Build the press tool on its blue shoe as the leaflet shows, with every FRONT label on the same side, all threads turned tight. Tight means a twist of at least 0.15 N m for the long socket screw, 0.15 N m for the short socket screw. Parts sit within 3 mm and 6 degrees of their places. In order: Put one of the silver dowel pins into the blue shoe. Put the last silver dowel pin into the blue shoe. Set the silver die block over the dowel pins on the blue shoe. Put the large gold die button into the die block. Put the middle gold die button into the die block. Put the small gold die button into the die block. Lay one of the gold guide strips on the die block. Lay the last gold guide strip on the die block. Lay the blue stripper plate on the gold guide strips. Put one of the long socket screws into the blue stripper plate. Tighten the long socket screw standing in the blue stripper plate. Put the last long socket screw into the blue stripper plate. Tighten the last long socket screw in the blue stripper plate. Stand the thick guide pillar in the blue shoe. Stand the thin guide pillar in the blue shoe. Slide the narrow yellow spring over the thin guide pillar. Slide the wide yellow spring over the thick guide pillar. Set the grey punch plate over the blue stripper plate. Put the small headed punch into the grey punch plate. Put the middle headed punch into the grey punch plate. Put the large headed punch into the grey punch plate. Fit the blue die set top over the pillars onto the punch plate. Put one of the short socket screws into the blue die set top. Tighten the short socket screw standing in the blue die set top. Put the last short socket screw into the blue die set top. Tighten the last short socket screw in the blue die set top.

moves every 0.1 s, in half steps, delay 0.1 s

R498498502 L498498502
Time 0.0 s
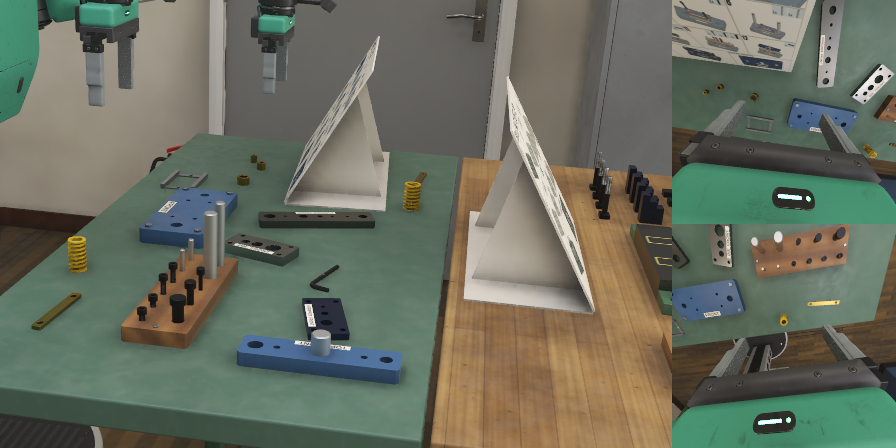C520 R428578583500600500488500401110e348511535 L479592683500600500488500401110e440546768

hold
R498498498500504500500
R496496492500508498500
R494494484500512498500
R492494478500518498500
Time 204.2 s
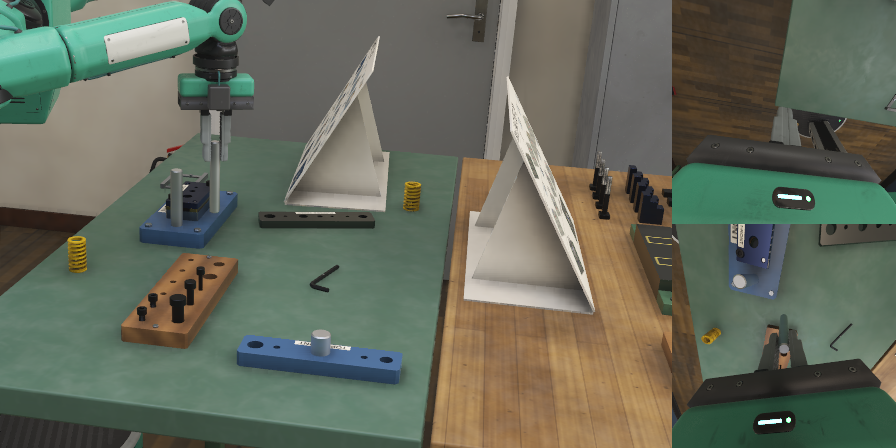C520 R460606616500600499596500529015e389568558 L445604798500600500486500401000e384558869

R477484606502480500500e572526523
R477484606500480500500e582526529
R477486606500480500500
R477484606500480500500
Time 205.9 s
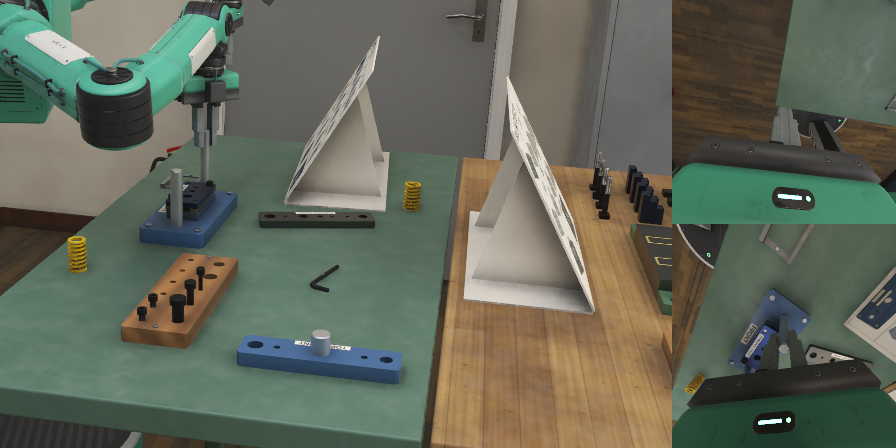C520 R449618668499600500581500559015e429581580 L445604798500600500486500401000e384557869

hold
hold
R498498498
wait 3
R496506498
R496514498
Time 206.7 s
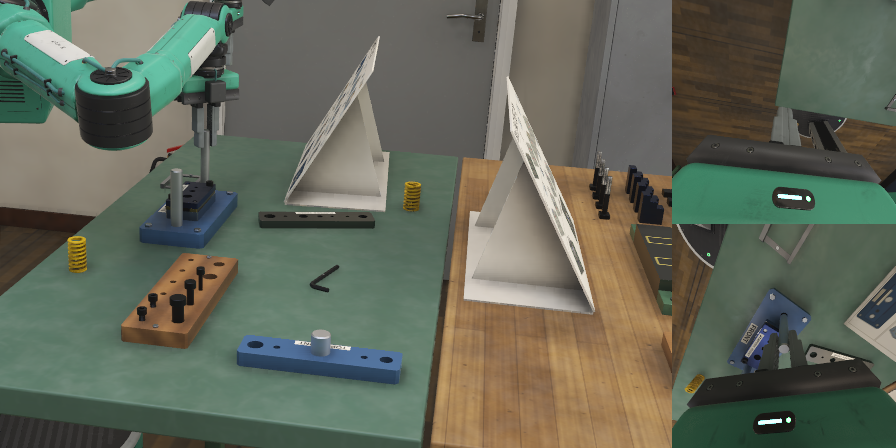C520 R449618668499600500581500559015e428581579 L445604798500600500486500401000e384557869

R498522498
R498524500
R498524498
R498518498
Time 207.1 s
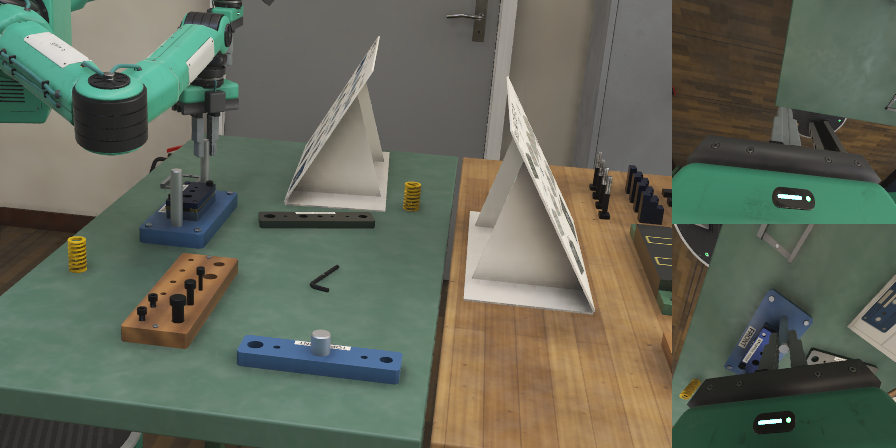C520 R449623668499600501581500559015e427583579 L445604798500600500486500401000e384557869

hold
hold
hold
R498500498498500500510
R498500498498500500509
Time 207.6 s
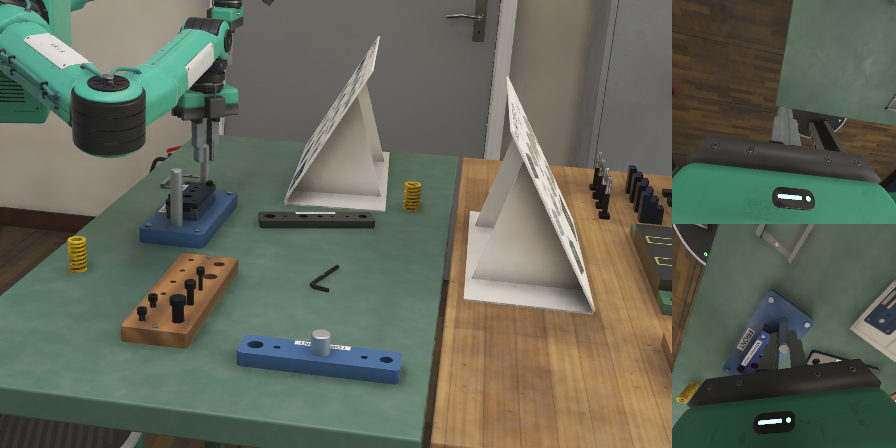C520 R449625668500600501581500559017e427583579 L445604798500600500486500401000e384557869

R498500500
hold
R498488500
R498470500
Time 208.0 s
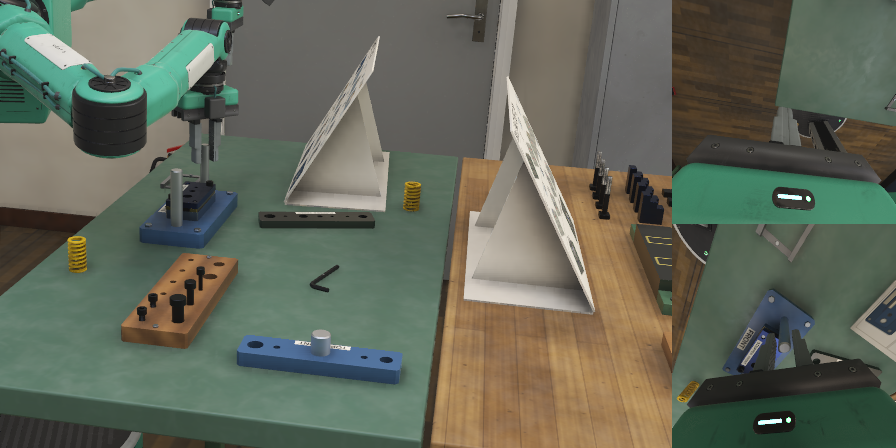C520 R449625668499600500581501559024e427583579 L445604798500600500486500401000e384558869

R498452500
R496436496
R492436476500498500500
R489448440500494500500
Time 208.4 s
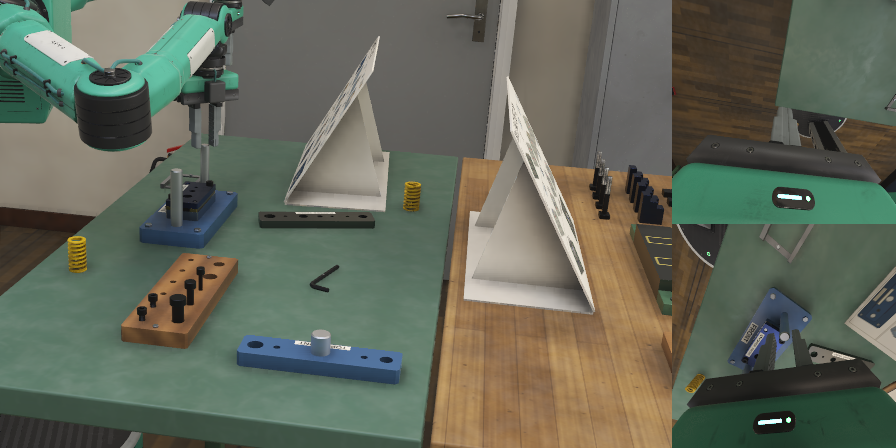C520 R449614667500600500580500559024e427578578 L445604798500600500486500401000e384557869

R483470410500492500516
R481492394500492500500
R481508390500490500500
R481512392500490500500
